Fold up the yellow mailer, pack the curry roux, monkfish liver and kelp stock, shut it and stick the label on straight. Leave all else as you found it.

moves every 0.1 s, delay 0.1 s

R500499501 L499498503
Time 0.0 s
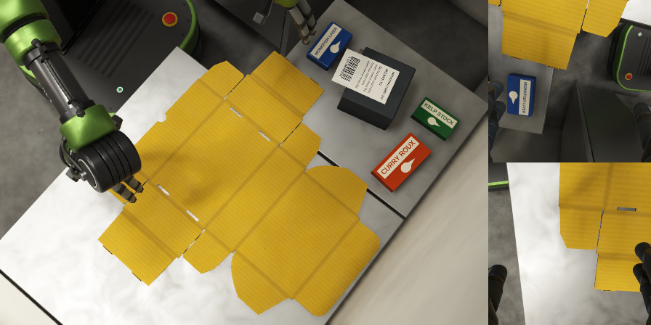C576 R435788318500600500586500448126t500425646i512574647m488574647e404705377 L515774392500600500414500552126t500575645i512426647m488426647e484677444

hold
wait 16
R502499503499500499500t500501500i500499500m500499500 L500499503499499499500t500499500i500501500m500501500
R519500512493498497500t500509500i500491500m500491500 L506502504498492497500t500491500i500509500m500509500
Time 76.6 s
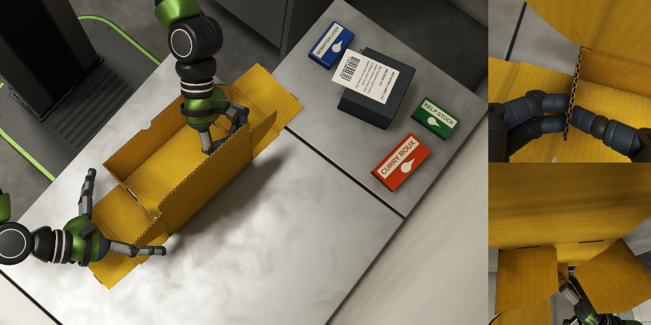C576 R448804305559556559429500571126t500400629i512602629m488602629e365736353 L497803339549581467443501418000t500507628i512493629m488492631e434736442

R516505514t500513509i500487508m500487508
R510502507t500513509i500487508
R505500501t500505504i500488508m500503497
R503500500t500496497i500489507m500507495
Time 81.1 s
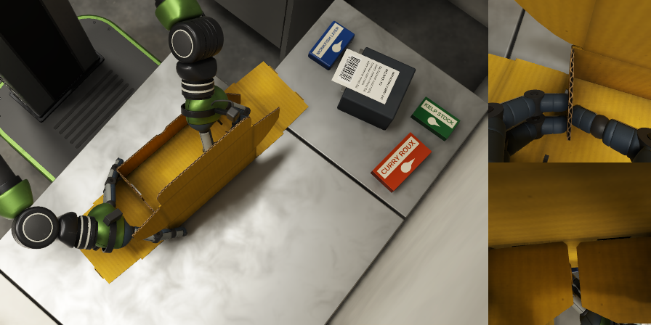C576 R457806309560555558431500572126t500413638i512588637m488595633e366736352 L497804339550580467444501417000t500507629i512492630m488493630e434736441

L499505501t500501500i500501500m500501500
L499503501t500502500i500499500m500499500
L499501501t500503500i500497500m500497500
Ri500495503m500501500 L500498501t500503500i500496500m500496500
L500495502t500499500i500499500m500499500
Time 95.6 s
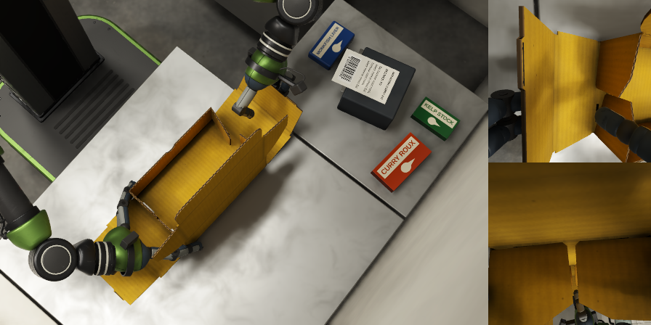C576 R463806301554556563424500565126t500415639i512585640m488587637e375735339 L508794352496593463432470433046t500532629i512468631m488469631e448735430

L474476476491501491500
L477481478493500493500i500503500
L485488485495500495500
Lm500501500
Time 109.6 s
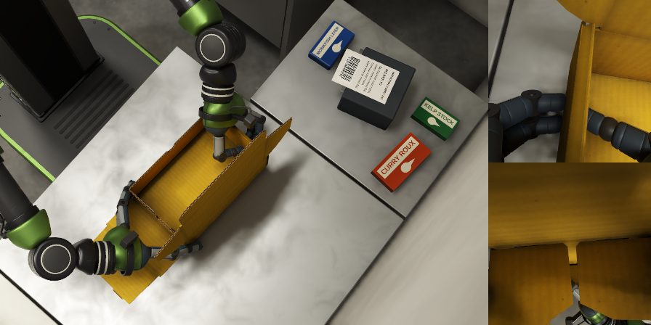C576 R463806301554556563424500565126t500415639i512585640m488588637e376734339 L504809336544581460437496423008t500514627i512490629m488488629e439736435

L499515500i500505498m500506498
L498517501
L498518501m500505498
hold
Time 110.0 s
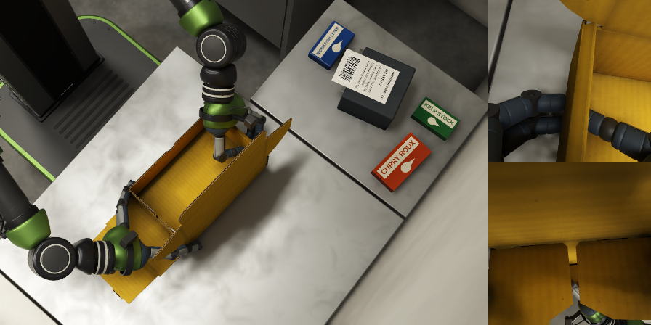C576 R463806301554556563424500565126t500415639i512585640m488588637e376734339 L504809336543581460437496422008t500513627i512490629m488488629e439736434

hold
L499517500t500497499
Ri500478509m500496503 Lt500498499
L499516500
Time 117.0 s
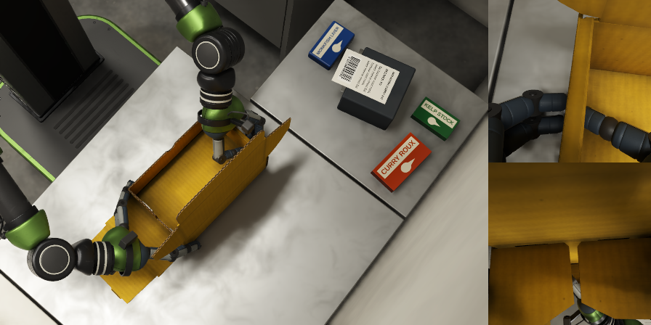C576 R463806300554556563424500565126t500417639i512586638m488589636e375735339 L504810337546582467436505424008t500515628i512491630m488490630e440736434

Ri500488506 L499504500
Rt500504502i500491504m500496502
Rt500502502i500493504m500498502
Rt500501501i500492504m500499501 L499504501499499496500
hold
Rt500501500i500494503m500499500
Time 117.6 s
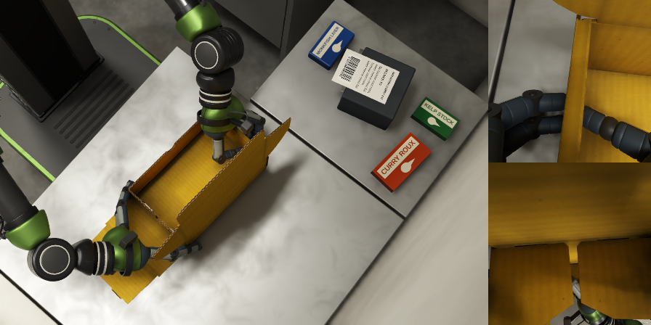C576 R463806300554556563424500565126t500415638i512586639m488590636e375735339 L504810337547582467436506424008t500515628i512490630m488490630e439736434

Rt500499499i500496502m500500499
Rt500498499m500501499 L499506501i500503499m500502500
Rt500500501i500495503m500501500 L499509501m500501500
Rt500505503i500492504m500498502 L499512501t500499500i500502499
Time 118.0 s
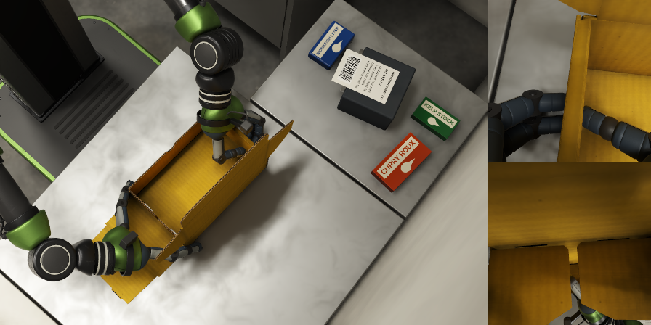C576 R463806301554556563424500565126t500412637i512587638m488591635e376734339 L504810336547582467436506424007t500515628i512491630m488490630e439736434

Rt500507504m500495504 L499515501
Rt500506503 L499517501
Rt500503502i500494503m500497501 L499518501
Rt500502501i500496502m500498500
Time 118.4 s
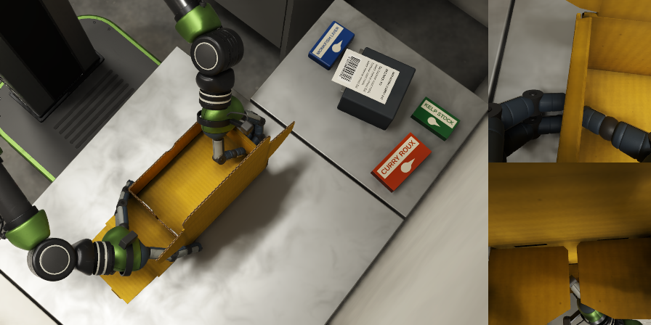C576 R463806301554556563424500565126t500413637i512586639m488590637e376734339 L504810336547582467436506423008t500515628i512491630m488490630e440736433

Rt500500501m500499500 L499518501i500502500
Ri500497502m500501500
Rt500503501m500500501
Rt500502501
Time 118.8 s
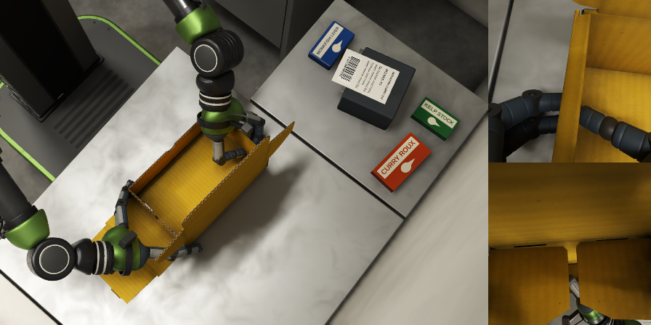C576 R463806301554556563424500565126t500411637i512586639m488590636e376734339 L504811336547583469437508423008t500514628i512490631m488489630e440736432

Rt500502501m500497501
Rm500498501
Ri500497502
Rt500501501m500500501
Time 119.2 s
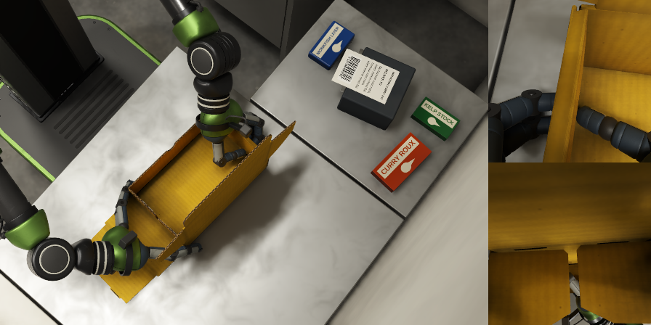C576 R463806301554556563424500565126t500411637i512587639m488590636e376734339 L504811336549582470438509422008t500514628i512489631m488489630e440736432

L499514503
Ri500498501m500499500 L499515503
Rm500499500
L499516503
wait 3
Rt500504502i500496502m500498501 L499513502495503499500t500499499i500504498m500503499
Rt500507504i500495503m500496503 L499510502494503500500t500498499i500505498m500504500
Rt500508504i500494503m500495503 L499506502493503500500m500504499
L499503502492503500500
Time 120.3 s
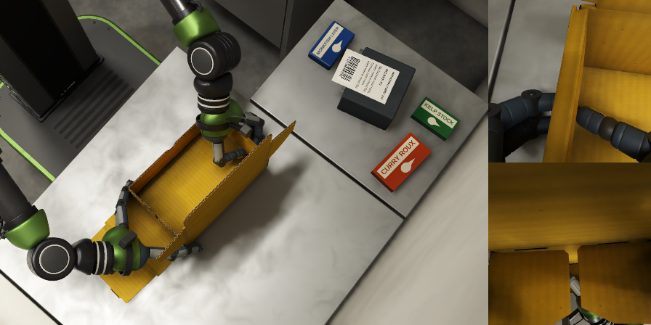C576 R463806301554556563424500565126t500413638i512587639m488590636e376735339 L504811336548582470438508422007t500514628i512489631m488489630e440736433

Rt500505503i500493504m500494503 L499500502492503501500
Ri500492504 L499498502492503501500
Rt500504502m500493504 L499498502493503501500
L499498502
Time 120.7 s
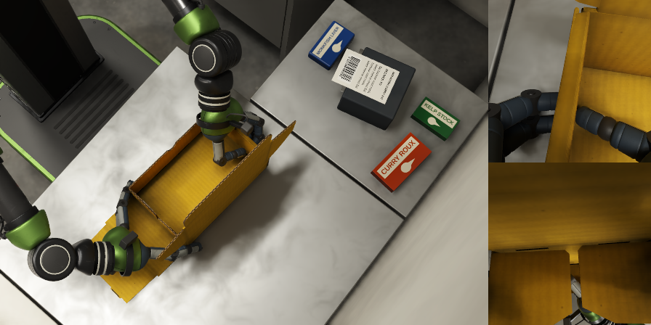C576 R463806301554556563424500565126t500413638i512587639m488589636e375735339 L504811336547582467438504421008t500513628i512488632m488487631e439736434

L499499502i500507496m500506497
Lm500507497
hold
hold
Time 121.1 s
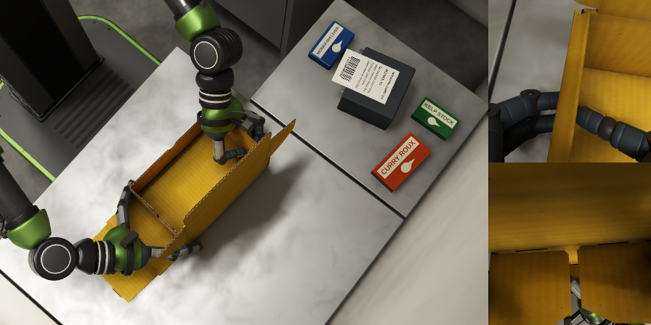C576 R463806301554556563424500565126t500414638i512586639m488589637e375735339 L504810336547581466438503421009t500513628i512488632m488487631e439736434

L499500501i500504498m500504499
L499499501t500499500i500501500m500501500
L499497502497504499500t500502500i500499500m500499500
L500495502498504499500t500503500i500498499m500498499
Ri500495502m500494503 L500494502499504498500t500503500i500498499m500498499
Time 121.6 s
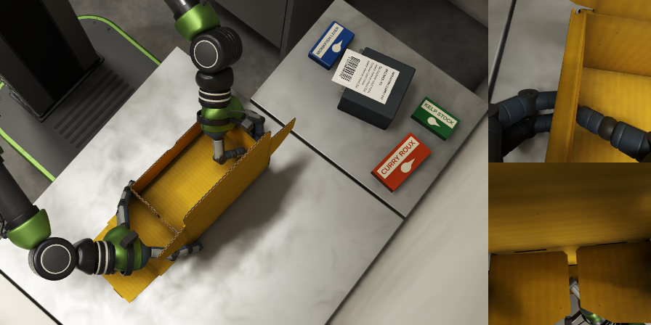C576 R463806301554556563424500565126t500414638i512584640m488587638e375735339 L504810336547581465437503422013t500515628i512485633m488485632e439736435

L500493502500504498500
L500494502t500501499
L500496501500502499500i500501499
hold
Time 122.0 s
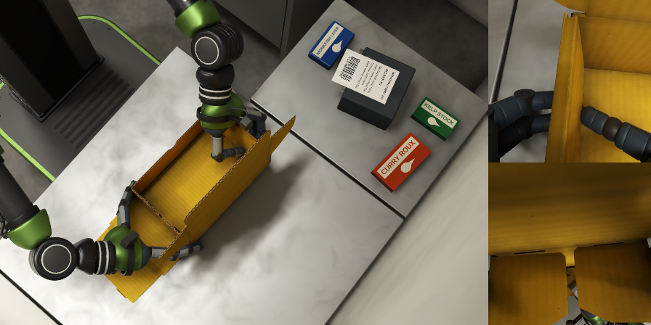C576 R464806301554556563424500565126t500414638i512583640m488586638e375735339 L504808337547580463434504425018t500518628i512483633m488483632e438736436

Li500501499
Lt500499499i500501499
hold
Lt500498499
hold
L500500501t500499500i500504497m500503498
L501501501t500495498i500508495m500507496
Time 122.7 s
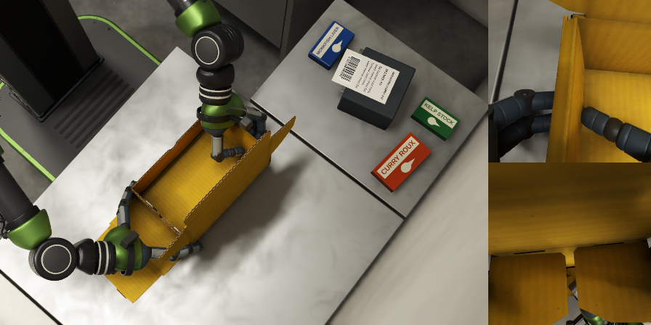C576 R464806301554556563424500565126t500414638i512583640m488586638e375735339 L504808337547580463434504425018t500518628i512484632m488483631e438736435

L502501501500499500500t500491495i500511494m500510495
L502501501t500491495
L501501500t500493497i500509496
L500500500499500500500t500497500i500507497m500506498
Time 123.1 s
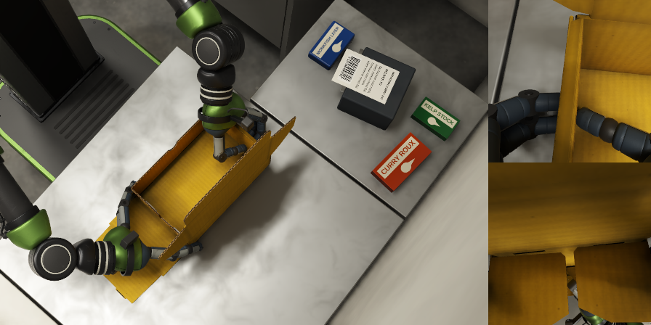C576 R463806301554556563424500565126t500414638i512583640m488586638e375735339 L505808337548580464435505424006t500511625i512488630m488488629e439736435

Ri500498501 L500499500499500500500t500500502i500505498m500504499
Lt500502503i500504499m500503500
L499499501t500498499i500507496m500506497
Lt500492495i500511494m500510494
Lt500491494
Lt500490494i500512493m500511494
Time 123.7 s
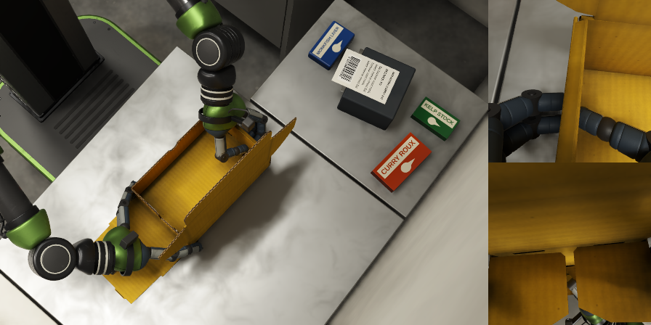C576 R463806301554556563424500565126t500414638i512583640m488586638e375735339 L505809337548580464436505424003t500511626i512490631m488490630e439736435

Li500512494
hold
Lm500511494
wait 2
L499501500t500491496i500511494
L499504500t500492496m500510495
L499506501t500493496i500510494m500509495
L499509501
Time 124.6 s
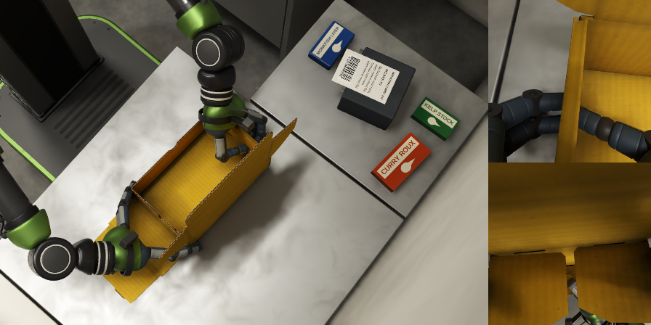C576 R463806301554556563424500565126t500414638i512584640m488586638e375735339 L505809337548580464436505424003t500511626i512490631m488490630e439736435

L499511501t500493496
L499513501i500510495
L499515501m500508496
L499517502
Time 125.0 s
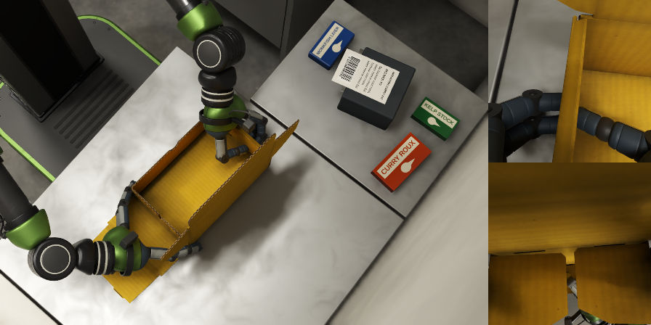C576 R463806301554556563424499565126t500414638i512584640m488585639e376734339 L505810336548581465436505423003t500510626i512490631m488490629e440736434

Rt500505503i500499501m500496502 L499517502t500494497
L499517502
hold
Ri500498501m500497502
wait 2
Rm500496502 L498517502t500496499i500508497m500506498
L498518502t500498500i500506498m500505499
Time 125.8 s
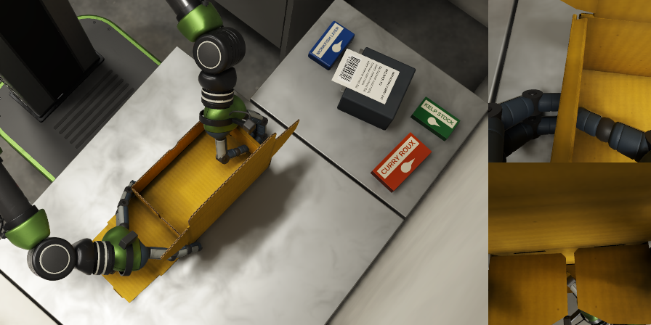C576 R463806301554556563424500565126t500414638i512584640m488585639e376734339 L505810336548581466436505423003t500510625i512490630m488490629e440736433

Lt500499501m500504499
L499519502i500505498
Lt500500501m500504499
Lt500500501i500505499m500503500
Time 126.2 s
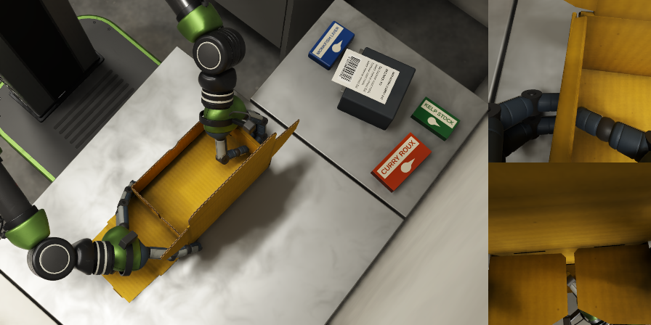C576 R463806301554556563424500565126t500414638i512584640m488585639e376734339 L505810336548581467437505423005t500511626i512490630m488489629e440736433

hold
Rt500506503 Lt500500501i500504499
hold
L499516502
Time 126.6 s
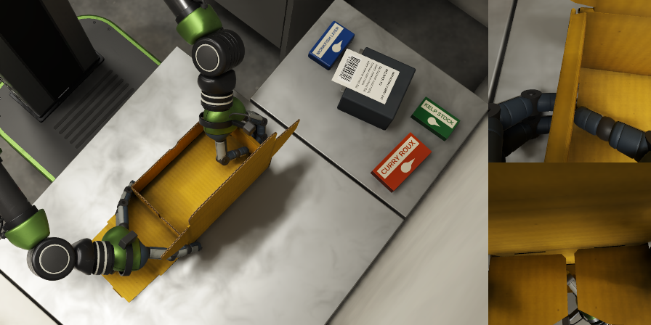C576 R463806301554556563424500565126t500414638i512584640m488585639e376734339 L505811336548582468437506422006t500512627i512489630m488489630e440736433

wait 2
L499511502i500502500m500502500
Rt500504502i500499501m500497502 L499507502i500501500m500501500
Rt500501501i500500501m500499501 L499504502t500502500i500499500m500499500
Rt500499499i500501499m500501499 L499502502t500503500i500498500m500498500
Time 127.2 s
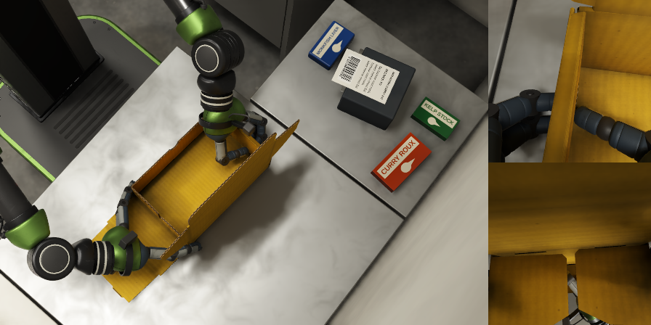C576 R463806301554556563424500565126t500414638i512585640m488586638e375735339 L505811336548582468437506423008t500512628i512488631m488487631e440736433

Rt500497498i500502498m500501498 L499499502495504500500
Rm500501498 L499497502495504500500t500501500
Rm500501499 L499497502i500500499m500500499
L499498502496502500500
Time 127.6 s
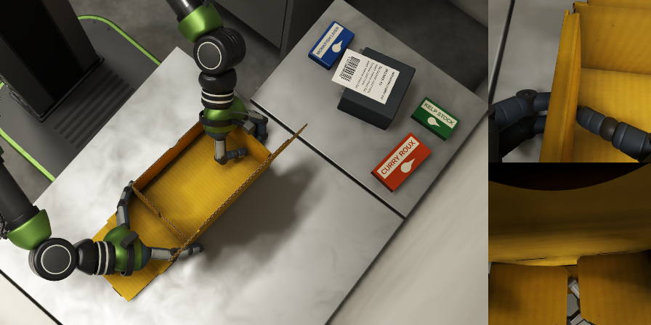C576 R463806301554556563424500565126t500412637i512586639m488588636e375735339 L505810336547581465435504424012t500515628i512485631m488485631e440736434

hold
Lt500499500i500502499
Lm500502499
Li500503498
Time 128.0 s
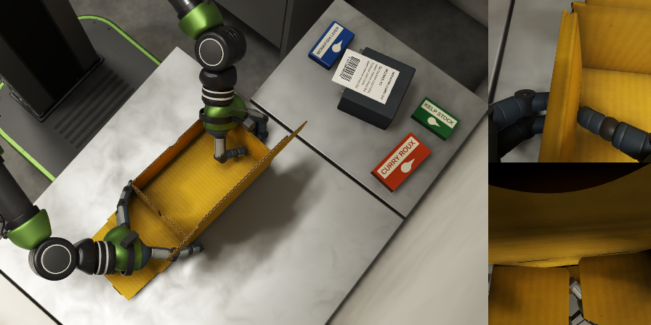C576 R463806301554556563424500565126t500411637i512587638m488589636e375735339 L505810336546580463435503424013t500514628i512484631m488484631e439736434

hold
Lt500499499i500504498m500503498
Rm500499501
Li500504498
Lt500497499i500505498m500504498
Lt500491496i500509496m500508497
Rm500498501 Lt500487492i500512493m500512494
Lt500489493
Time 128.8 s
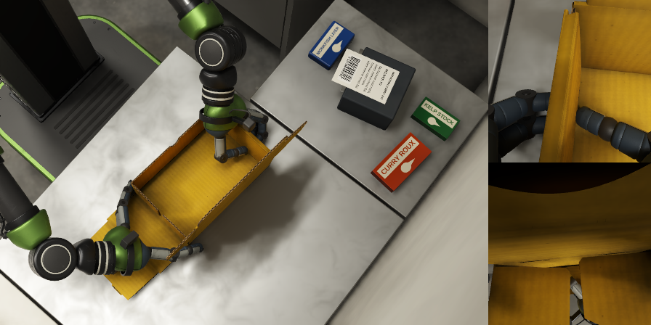C576 R463806301554556563424500565126t500411637i512587638m488590636e375735339 L505810336546581463435503424007t500510626i512486630m488486630e439736434

L499499500t500492496i500513493m500513494
Rm500497502 Lt500493497
hold
Rm500496502
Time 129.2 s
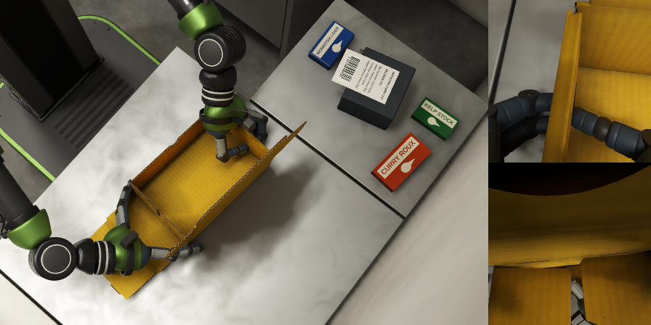C576 R463806301554556563424500565126t500411637i512588638m488589636e375735339 L505810336547580463435503424003t500508626i512488630m488488630e439736434

Lm500512493
Ri500499501
Rm500496502
Ri500498501
Lt500495497i500510495m500509495
Rm500496503 Lt500498499i500503498m500503498
Rm500496503 Lt500501500i500499500m500499500
Lt500502500i500498500m500498500
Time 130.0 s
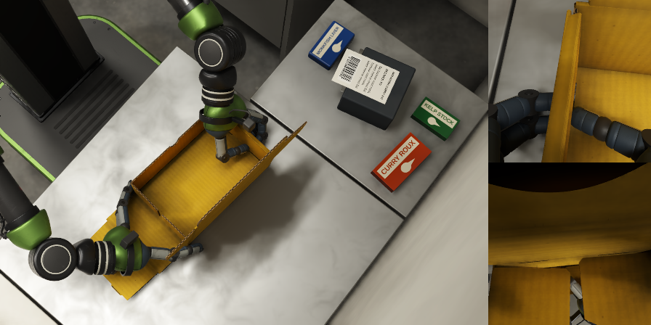C576 R463806301554556563424500565126t500411637i512586638m488588637e375735339 L505810336547580463435503424005t500508626i512486631m488486631e439736434

Rm500496502 Lt500503500i500498500m500498500
Ri500501500 Li500499499
Lm500500499
L500498501t500501500
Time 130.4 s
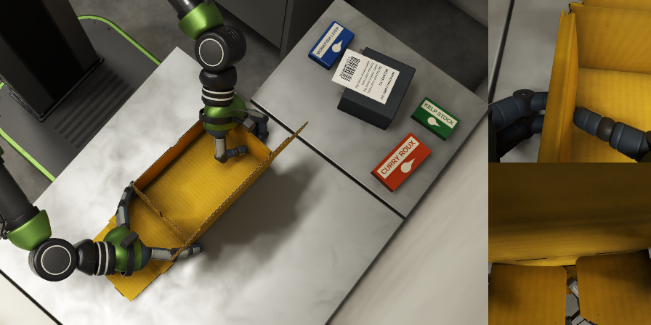C576 R463806301554556563424500565126t500411637i512587638m488586638e375735339 L505810336546580463434502424012t500512626i512483631m488483631e439736434

Rm500499500 L500497501i500502499
Rm500500499 L500495501500500499500m500502499
L499495501i500503498
Rm500502499 L499495501
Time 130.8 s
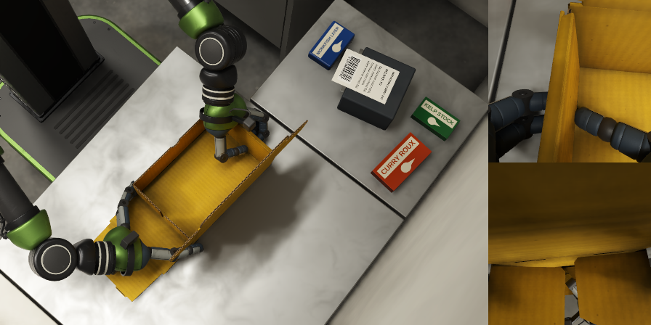C576 R464806301554556563424500565126t500411637i512587638m488585638e375735339 L505809336547580463435503424013t500512626i512482631m488483631e439736434

Lm500503498
Rm500502500 Lt500499499i500503498
hold
hold
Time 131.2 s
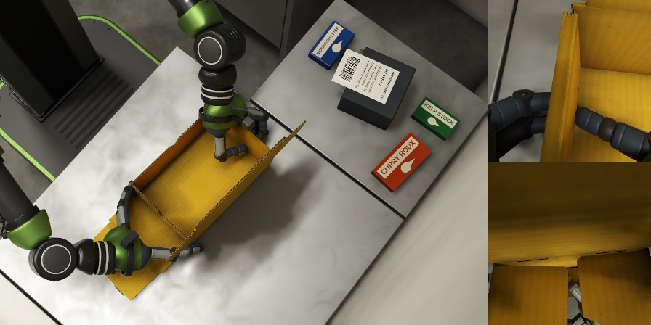C576 R463806301554556563424500565126t500411637i512587638m488589637e375735339 L505808336547580463435503424012t500512626i512483630m488483630e439736435

Li500503499m500503499
L499501500
L499503500t500499500
L499504500
L500504501500500501500
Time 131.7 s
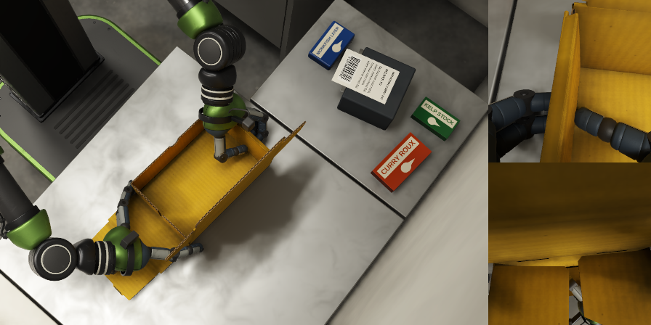C576 R463806301554556563424500565126t500411637i512587638m488589637e375735339 L505809336547580463435503424011t500512626i512484630m488484631e439736435

L499504501502500503500
L499502501504500505500t500499500
Rm500498501 L499501500505501507500
L500500500505501507500
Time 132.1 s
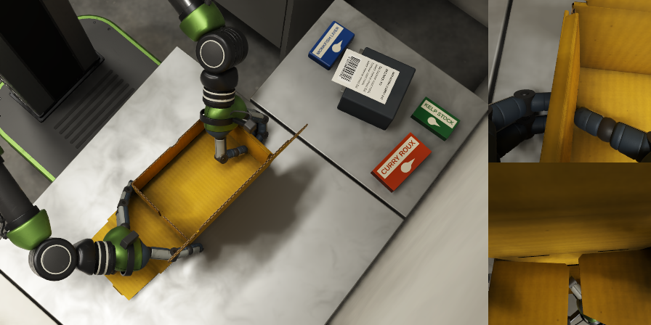C576 R463806301554556563424500565126t500411637i512587638m488589637e375735339 L504810336543583466434503424011t500512626i512484630m488484630e440736433

L500500501503501506500
Rm500499500 L500499501502501504500t500499499
Rm500499500
Lm500502499
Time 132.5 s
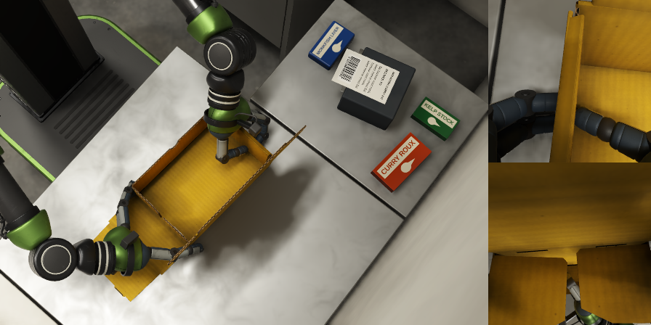C576 R463806301554556563424500565126t500411637i512587638m488588637e375735339 L504810336538587468434501425010t500511626i512485630m488485630e442736431

hold
Lt500499500i500501500
Lt500502503
Lt500497499i500505498m500506497
Lt500492495i500509496m500510495
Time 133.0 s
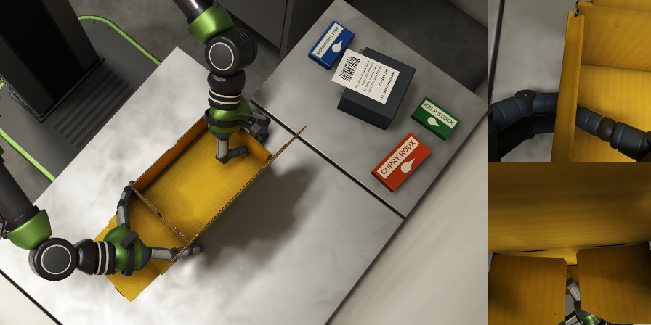C576 R463806301554556563424500565126t500411636i512587638m488588636e375735339 L504810336538587468433501425010t500512627i512486630m488485630e442736431

L499500501t500488492i500510495m500511495
Li500510496m500510496
Rt500501500 Lt500490495
hold
Lt500490494i500510496m500510495
hold
